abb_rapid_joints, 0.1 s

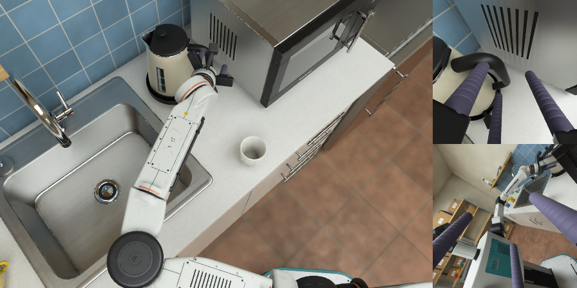R joints 156 62 39 114 43 -72 121, 456 -98 1317, -17 98 -7, 97 16 -15, 116. L joints 143 81 39 101 -88 -42 32, 722 502 1067, 82 -8 -57, -8 -100 3, 74. Torso joints 697. Camera 72 465 1933, 41 0 -91, 7 -100 3
T_ROB_R: MoveAbsJ [155.7,62.1,39.2,113.6,43.2,-72.3,121.1], vmax, fine, tool0;
T_ROB_R: g_MoveTo 116.0;
T_ROB_L: MoveAbsJ [143.1,81.0,38.8,101.4,-87.7,-42.3,32.4], vmax, fine, tool0;
T_ROB_L: g_MoveTo 73.7;
Set_torso [697.1];

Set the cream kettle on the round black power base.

T_ROB_R: MoveAbsJ [155.6,62.0,39.2,113.5,43.3,-72.2,121.1], vmax, fine, tool0;
T_ROB_L: MoveAbsJ [148.7,87.4,40.4,105.7,-85.7,-51.9,32.8], vmax, fine, tool0;
